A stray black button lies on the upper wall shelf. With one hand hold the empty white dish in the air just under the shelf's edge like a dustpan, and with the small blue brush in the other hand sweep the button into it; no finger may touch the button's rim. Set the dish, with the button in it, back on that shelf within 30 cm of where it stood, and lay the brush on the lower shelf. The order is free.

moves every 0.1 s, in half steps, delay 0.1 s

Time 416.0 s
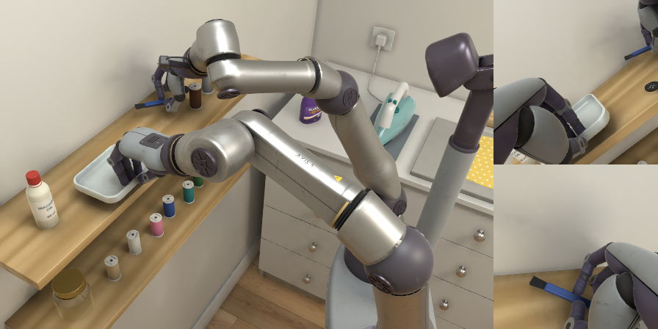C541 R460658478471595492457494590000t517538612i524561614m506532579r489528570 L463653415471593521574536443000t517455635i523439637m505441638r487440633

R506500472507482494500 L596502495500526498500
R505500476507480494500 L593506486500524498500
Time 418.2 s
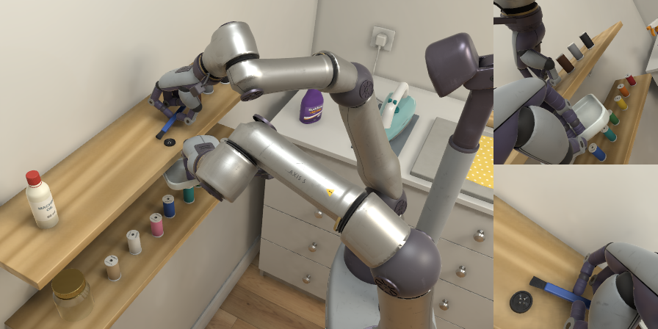C541 R468660469491600501414492551000t517538612i524561614m506532579r489528570 L485671434489595528530531410000t517455635i523439637m505440638r487440633

R516506490
R520502489
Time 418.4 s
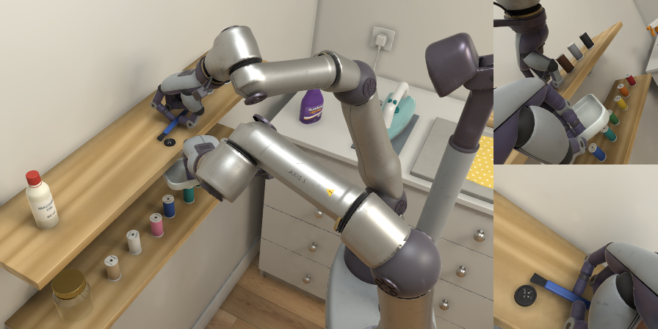C541 R469661467491600501414492551000t517538612i524561614m505532579r489528570 L485671434489595528530531410000t517455635i523439637m505440638r487440633

R522500489
R521500487
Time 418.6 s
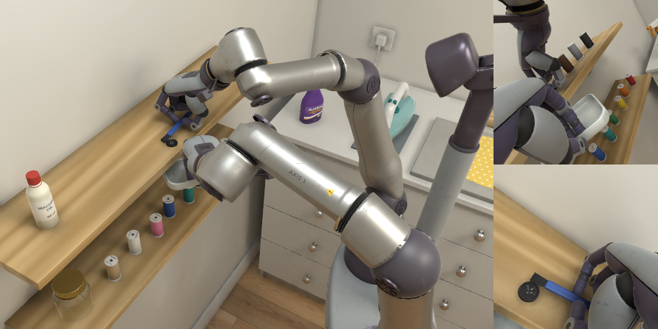C541 R472661466491600501414492551000t517538612i524561614m505532579r489528570 L485671434489595528530531410000t517455635i523439637m506440638r487440633

R521500487 Lt499482492
R522500489
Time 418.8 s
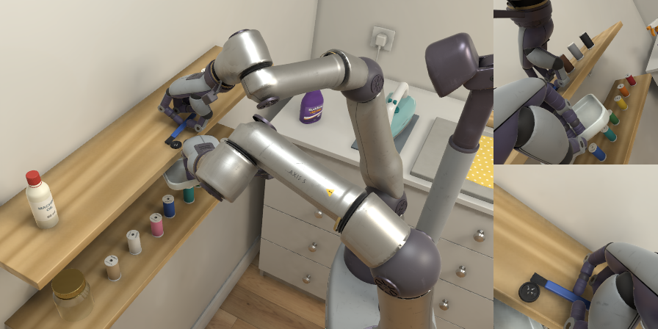C541 R474661465491600501414492551000t517538612i524561614m505532579r489528570 L485671434489595528530531410000t517455635i523439637m505440638r487440633

R522500489
R522500489
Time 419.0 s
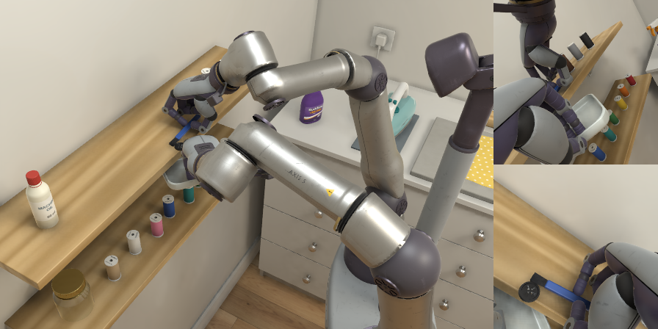C541 R476661464491600501414492551000t517538612i524561614m505532579r489528570 L485671434489595528530531410000t517455635i523439637m505440638r487440633

R520500489
R516500490
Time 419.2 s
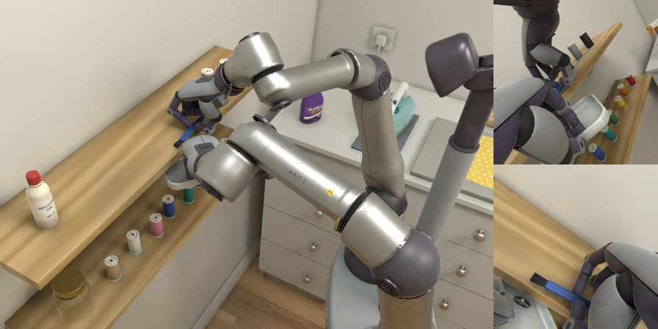C541 R478661462491600501414492551000t517538612i524561614m506532579r489528570 L485671434489595528530531410000t517455635i523439637m506440638r487440633

R509500496
hold
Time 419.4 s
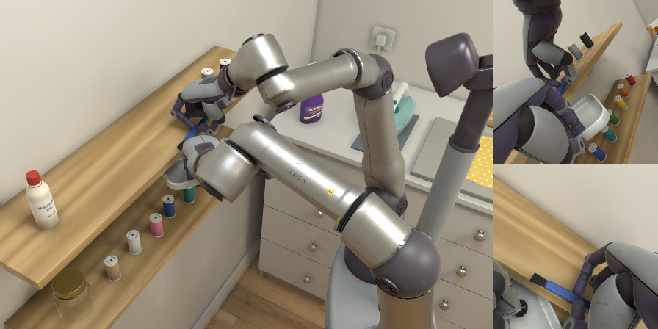C541 R480661461491600501414492551000t517538612i524561614m506532579r489528570 L485671434489595528530531410000t517455635i523439637m505440638r487440633

R500500500
hold
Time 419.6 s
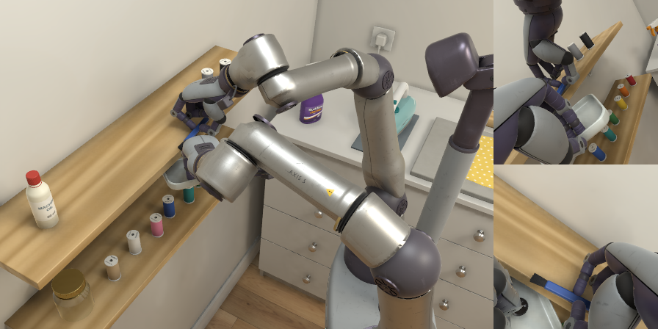C541 R480661461491600501414492551000t517538612i524561614m506532579r489528570 L485671434489595528530530410000t517455635i523439637m505440638r487440633

R502498500 L501500498
R511488502500502500500 L514502488
R524480506501508504500 L528506473500496500500
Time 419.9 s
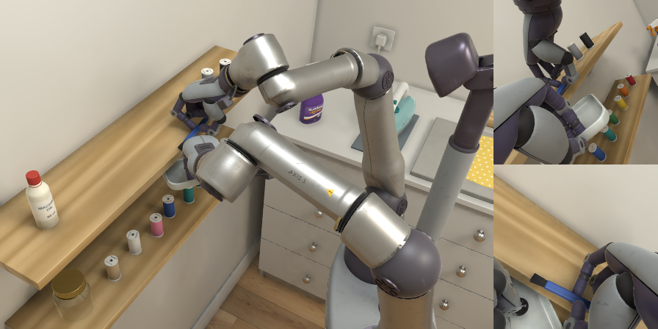C541 R480661461491600501414492551000t517538612i524561614m506532579r489528570 L486671434489595528530530410000t517455635i523439637m505440638r487440633

R550490521500520510500 L533512451502486500500
R570508533500528518500 L530512437502478500500
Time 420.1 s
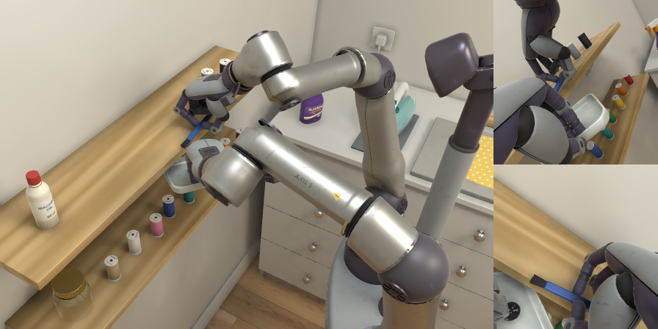C541 R484659463489599501417490555000t517538612i524561614m506532579r489528570 L489672430488595528532531410000t517455635i523439637m506440638r487440633

R575532521504526524500 L521486433500476502500
R563552495506518523500t501502499i500498500 L508458438500478502500
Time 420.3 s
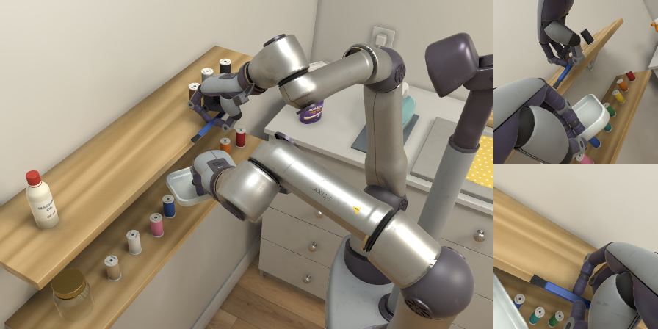C541 R492661466481598503425483564000t517538612i524561614m506532579r489528570 L492673422486595528540531414000t517455635i523439637m505440638r487440633

R541562467507510521500t501503498i500497499 L496438448500478502500
R518566446506502515500t501504497i500496498 L484432459500480500500
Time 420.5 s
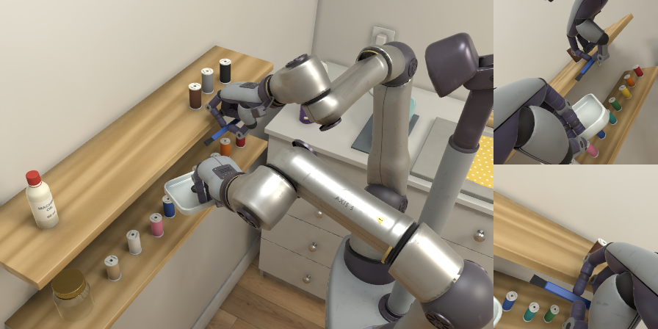C541 R498667465473596507431475568000t518539612i524561614m505532579r489528570 L492667416483595527547532418000t517455635i523439637m505440638r487440633

R491568430502498508500t500502498 L471438472500482500500
R469568425497498505500t500501498i500497498 L459450485502484501500
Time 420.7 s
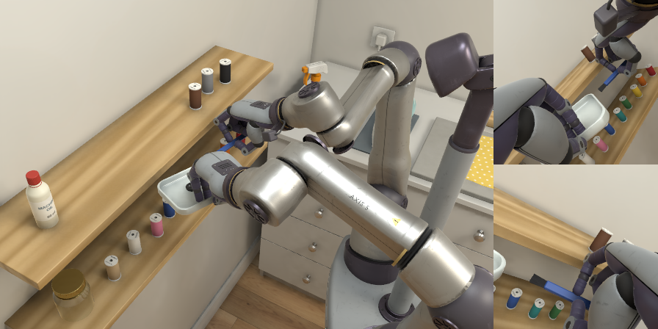C541 R498674458468594509432470567000t518539612i524561615m505532579r489528570 L490660412481595525553532422000t517455635i523439637m505440638r487440633

R453568423494500499500i500497499 L451466493502484501500
R445566427493502496500i500496498 L449476500500486502500
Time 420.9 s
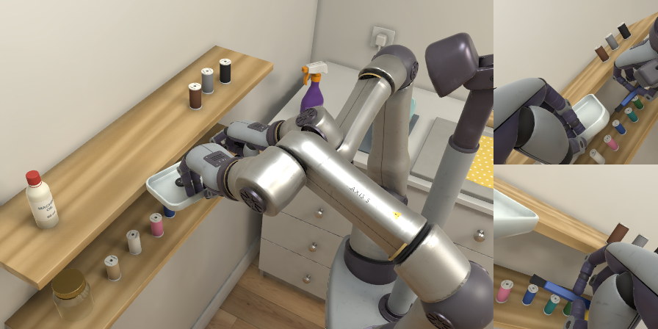C541 R494682449466594508432470567000t518539612i524561614m506532579r489528570 L485655410479594525558533425000t517455635i523439637m506440638r487440633

R438564431492504494500t500502498 L446484505500486500500
R433560436490504492500t500503498i499495497 L446488507500486500500
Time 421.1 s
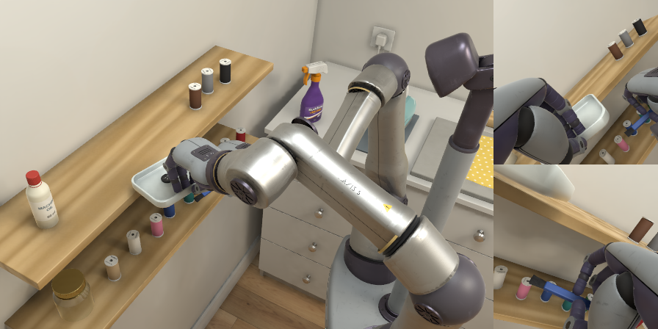C541 R488689441468595506432473569000t518539612i524561615m505532579r489528570 L479653411477595524562533428000t517455635i523439637m505440638r487440633

R429560437488504493500t500504497i499494496 L444492507500488502500
R428558441488506493500t501505497i500493496 L446492507502488501500
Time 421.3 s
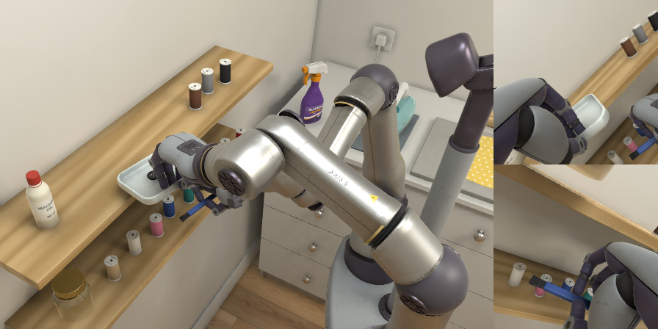C541 R480695434472596503433478571000t518540612i524561615m506532579r489528570 L473652411477595522566532432000t517455635i523439637m505440638r487440633

R424560440487508491500 L444494507502488501500
R422560443488508493500t500505499i499489494 L445494509500488502500t499482493i499513495m500509495r500501500
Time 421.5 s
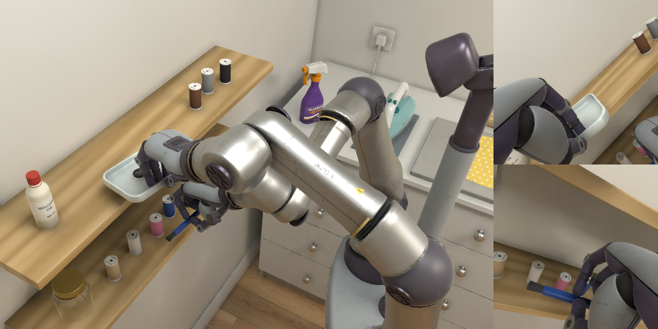C541 R472702427475597499434484574000t518541610i524561615m505532579r489528570 L467651412476594522569533435000t517455635i523439637m506440638r487440633

R424560449486508493500i499489493 L447496509500486502500
R425562454486510493500i499489492 L447502509500486502500
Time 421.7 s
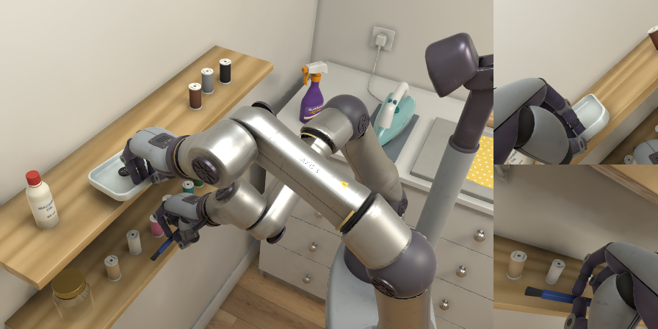C541 R464709421478597495436489576000t517542609i524560616m506532579r489528570 L461651413474594521571533438000t517455635i523439637m506441638r487440633

R432558467488508495500i499489491 L455506509500490502500
R444552481491504496500 L463510509500492502500
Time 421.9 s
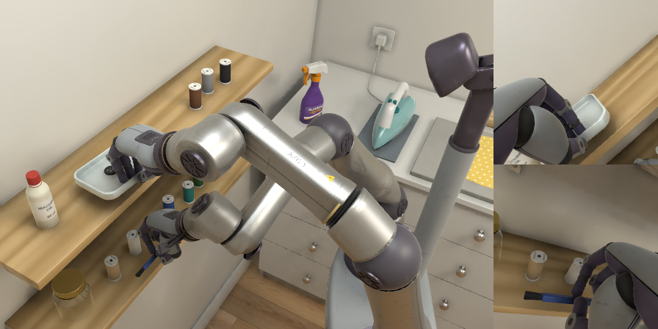C541 R456716416481598491439495579000t517544608i524559617m505532579r489528570 L455651414473594519574533442000t517455635i523439637m506441638r487440634

R459538493494502499500t501503502i499490492 L473512507
R475526500i499491493m500500501 L484514504500498500500
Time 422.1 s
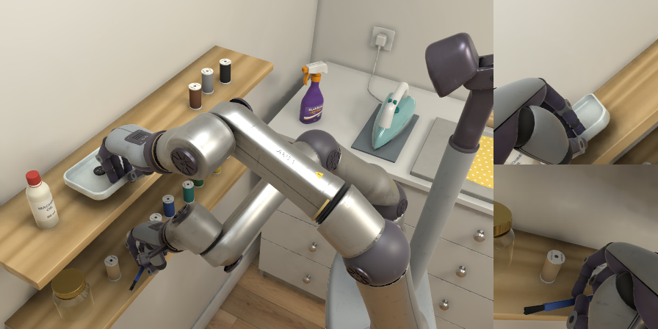C541 R450721415482598489440499580000t517546607i524558616m505532579r489528570 L451653415472594519576534444000t517455635i523439637m506441638r487440634

R488512503t501501503 L495508503
Rt501499504i500493495m500499500
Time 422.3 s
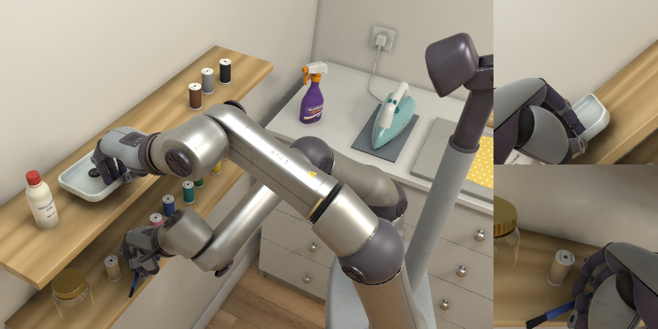C541 R448723415482598488440499580000t517546607i524558617m506532579r489528570 L450654415472594519576533444000t517455635i523439637m506441638r487440634

R500500500 L500500500
hold
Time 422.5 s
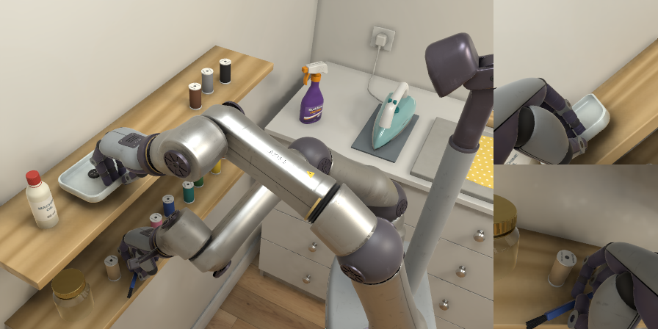C541 R448723415482598488440499580000t517546608i524558617m506532579r489528570 L450654416472594519576533444000t517455635i523439637m506441638r487440634

R500500500498502500500
R498504500495504505500 L500506500
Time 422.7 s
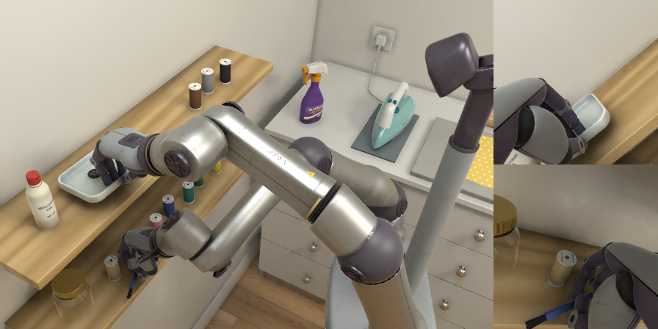C541 R447724415482598488440499580000t517546608i524558618m505531579r489528570 L450654416472594519576533444000t517455635i523439637m506441638r487440634

R495508503491506513500 L500514500
R493510504488510519500 L500514498
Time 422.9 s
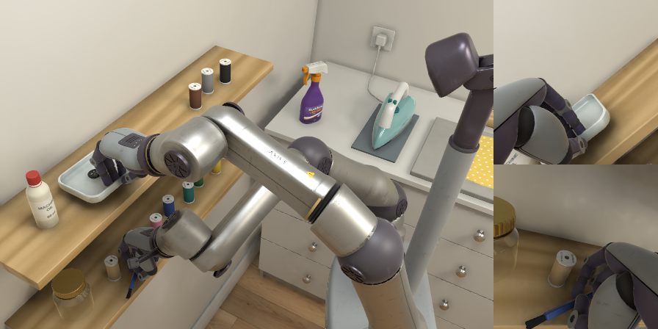C541 R447724415479597486442499581000t517546608i524558618m505531579r489528570 L450655416472594519576533444000t517455635i523439637m506441638r487440634

R493510504486512520500 L500512500
R495512503489508515500 L500510500
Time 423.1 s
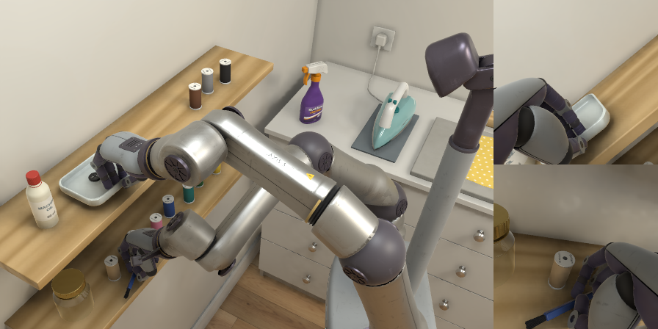C541 R446725415471594482445499584000t517546608i524558618m505531579r489528570 L450657415472594519576533444000t517455635i523439637m506441638r487440634

R499510502494502508500 L500508500
R500510500 L502506500
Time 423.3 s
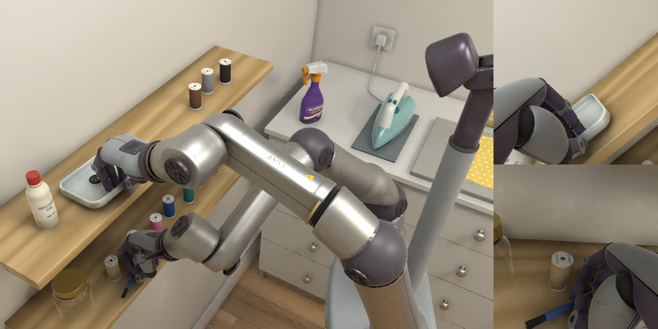C541 R445726415466592480447499585000t517546608i524558618m506531579r489528570 L450658415472594519576533444000t517455636i523439637m506441638r487440634

R500510500500500500500 L502506500
R500510500t501500503i500493493m500501500 L500504500
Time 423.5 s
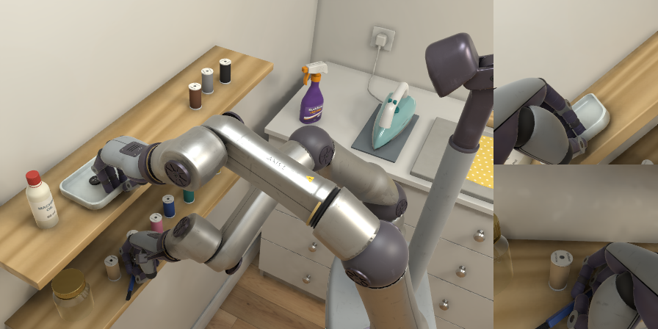C541 R445727415465591479447499585000t517546608i524558618m505531579r489528570 L450659415472594519576533444000t517455636i523439637m505441638r487440634

Rt501501502i500492492
Ri499491492
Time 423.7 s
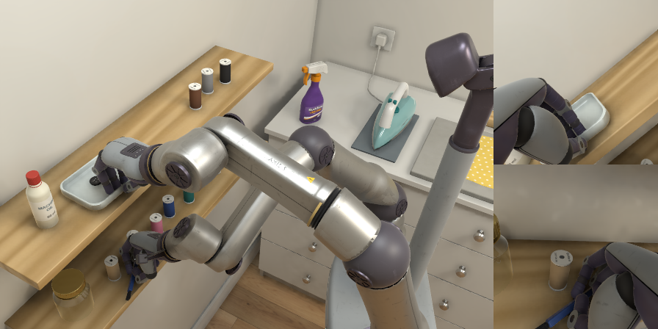C541 R445727415465591479447499585000t517546608i524558618m505531579r489528570 L450659415472594519576534444000t517455636i523439637m505441638r487440634

Rt501502502i499490492
Lt499486495i499510496m500506497
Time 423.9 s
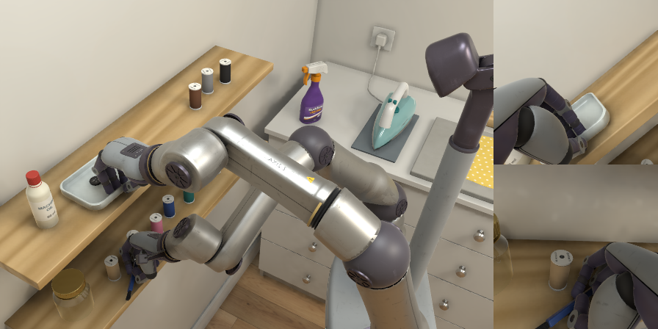C541 R445727415465591479447499585000t517546608i524558617m506532578r489528570 L450659415472594519576534444000t517455636i523439637m505441638r487440634

R500506500t501499503i500495493m500500504r500500504 Lt499495498i500503499m500502499
Rt500495504i500504497m500502511r500501510 L500498500t500501500i500499500m500499500r500499500
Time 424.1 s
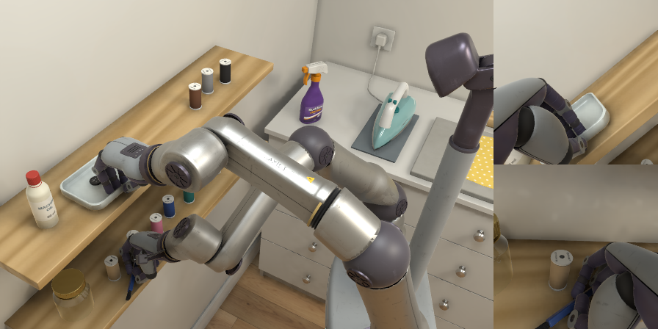C541 R445727415465591479447499585000t517547608i524558617m505532579r489528571 L450659415472594519576534444000t517456636i523439637m506440638r487440634

R500504500t500490505i501509497m500501515r500501510 Lt500501500i500499500m500499500r500498500
R500502500t500489505i501509497m500504516r500502510 L498496500t500502500i500498500m500498500r500497500
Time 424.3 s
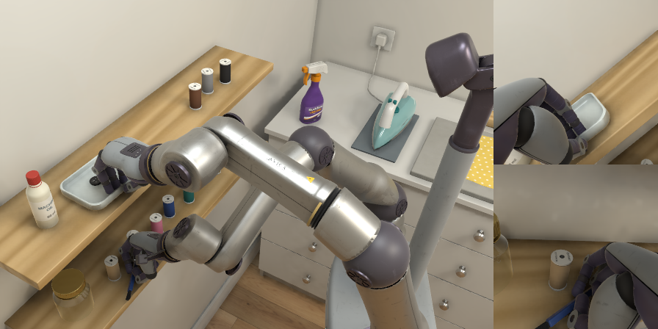C541 R445727415465592480447499585000t517543609i524562615m505533588r489529579 L450659415472594519576533444002t517457636i523437638m505439638r487439634

R498502500t500490505m500504511r500502509 Lt500502500i500498500m500498500r500497500
R498500500t500491504i500502500m500505509r500502507 L500496500t500506500i501494500m500493500r499493500
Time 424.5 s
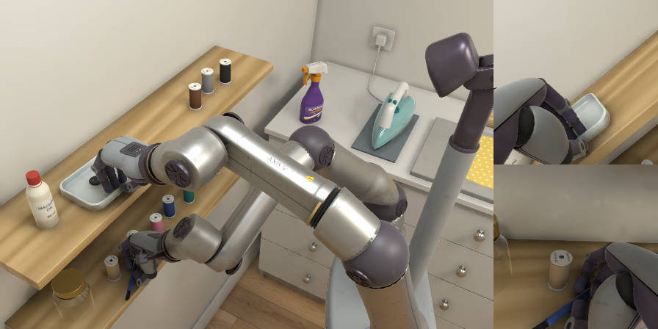C541 R445727415465592479447499585000t517537612i525568614m505535597r489530584 L450659415472594519576533444005t517458636i524436638m506438638r487437634

R500498500t500493502 L500494500t500508500i501493500m500492499r499492500
R501496498t501495501m500501501 L500492500t500507501i500495500m500493500
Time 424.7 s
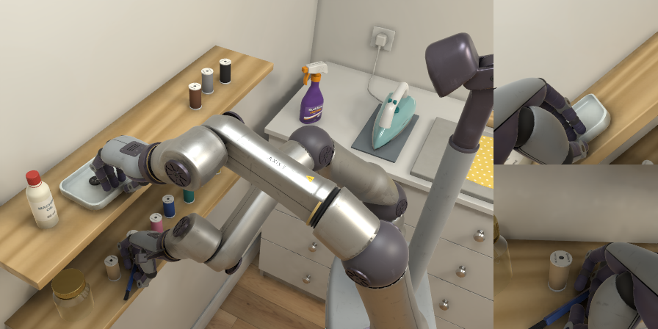C541 R445727416465592479447499585005t517532614i525568614m505538601r489531588 L450658415472594519576534444014t517463636i524432638m505433638r487432634

R508490492t501500500m500499498 L502482500t500505501
R519486483504498499500t500503499m500498497 L503472497
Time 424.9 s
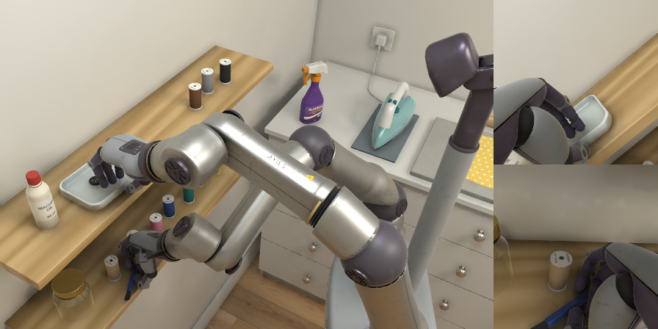C541 R445726415465592479447499585006t517530614i525568614m506538601r489531588 L450657415472594519576533444019t516466636i524430638m506430638r486429634

R537494466510492498500t500504499m500499498 L511468493
R556508451512488497500 L518472491
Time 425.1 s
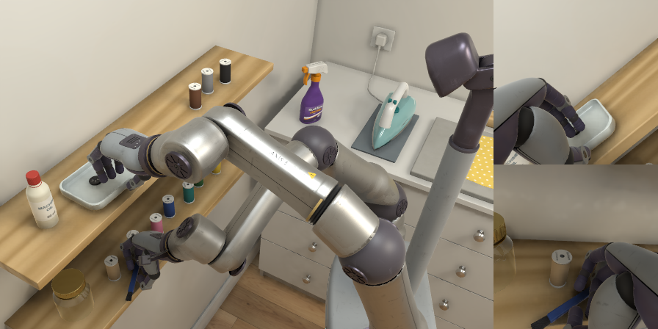C541 R450725411467592481445497584003t517533613i525568614m505536599r489531588 L451653415472594519576533444021t516467637i524430638m506429638r486429634

R569518446514488497500 L526478488
R570516450511492495500 L531486482
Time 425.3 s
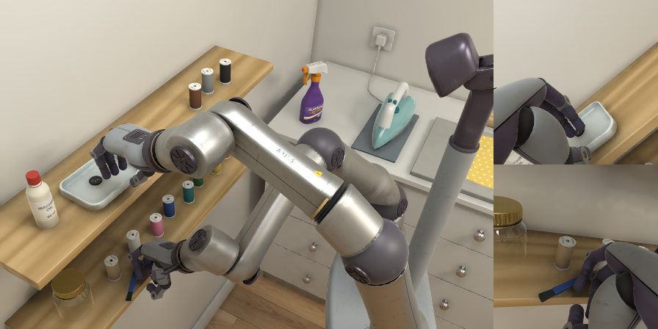C541 R457727406468594485441493581002t517534613i525568614m506536599r489531588 L453650414472594519576534444021t516467637i524430638m506429638r486429634

R553486471500504498500 L543488475
R530452497488514501500 L555490470
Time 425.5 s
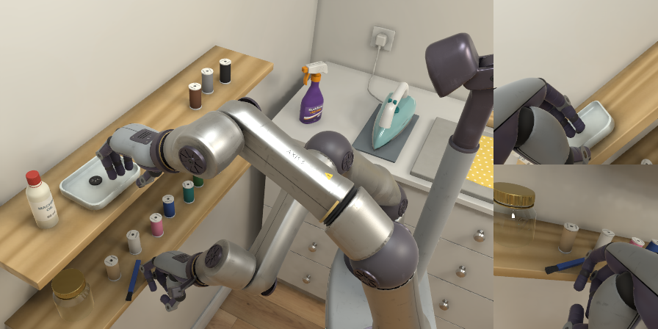C541 R463726402469594486442493581002t518534613i525568614m506537599r489531588 L458649411472594519576534444021t516467637i524430638m506429638r486429634

R524444505486512501500 L565490464
R527458502491506504500 L567490461
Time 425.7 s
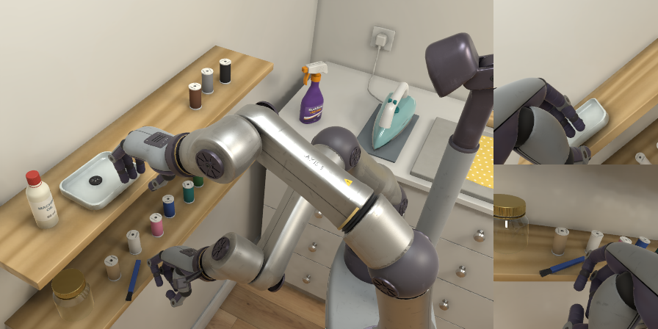C541 R466720402467593482446497584002t518534613i525568614m506537599r489531588 L465648407472594519576534444021t516467637i524430638m505429638r486429634

R520470499495504503500 L556494468
R510482500496502501500 L538498478
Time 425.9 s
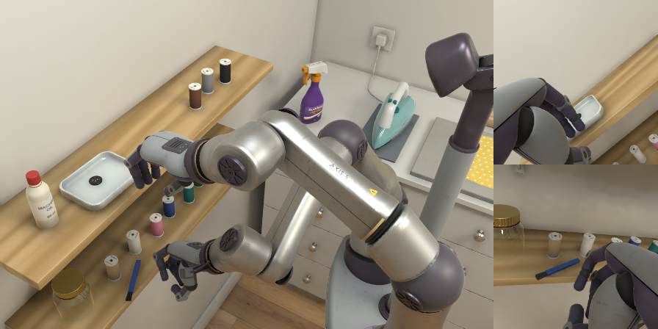C541 R469716402465592480447498585002t518534613i525568614m505537599r489531588 L472647403472594519576534444021t516467637i524430638m505429638r486429634

R504494499498502500500 L518500489
R502498500
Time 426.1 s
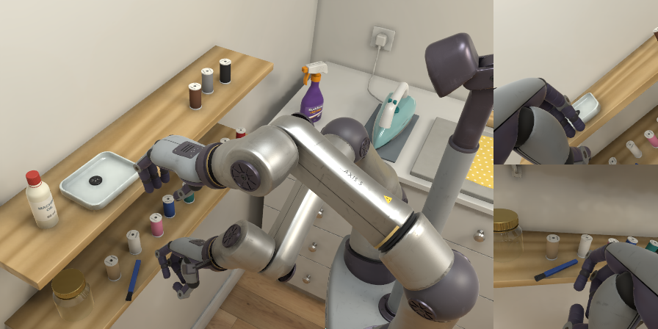C541 R469715402465591480448499585002t518534613i525568614m506537599r489531588 L474647402472594519576534444021t516467637i524430638m505429638r486429634

hold
hold
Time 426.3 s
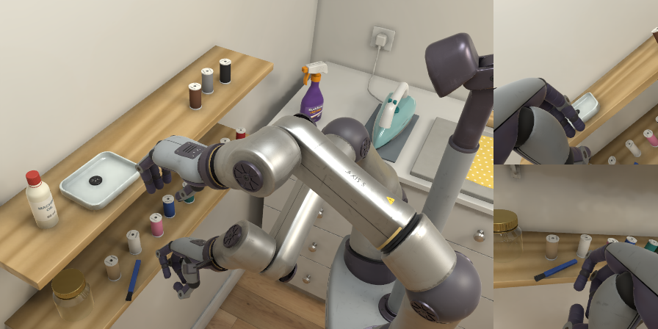C541 R469715402465591480448499585002t518534613i525568614m505537599r489531588 L474647402472594519576534444021t516467637i524430638m505429638r486429634

hold
hold
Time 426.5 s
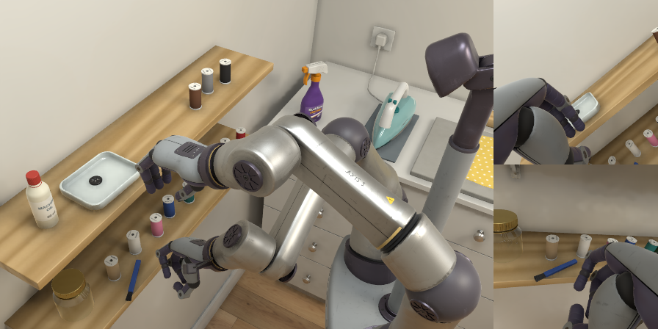C541 R469715402465591480448499585002t518534613i525568614m506537599r489531588 L474647402472594519576534444021t516467637i524430638m505429638r486429634

hold
hold
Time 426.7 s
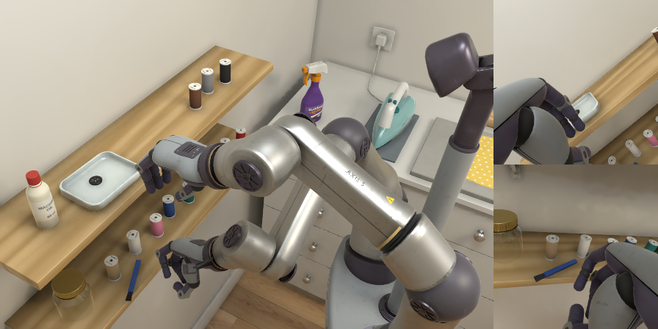C541 R469715402465591480448499585002t518534613i525568614m505537599r489531588 L474647402472594519576534444021t516467637i524430638m506429638r486429634

hold
hold
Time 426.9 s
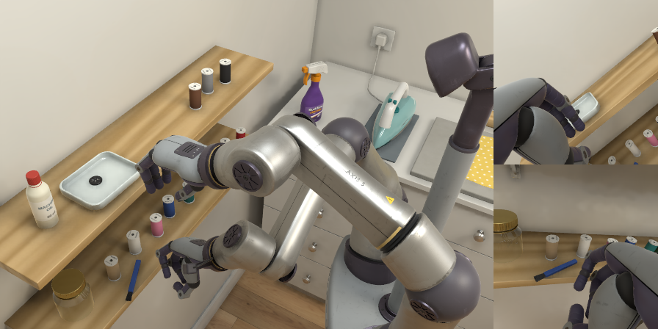C541 R469715402465591480448499585002t518534613i525568614m506537599r489531588 L474647402472594519576534444021t516467637i524430638m506429638r486429634

done
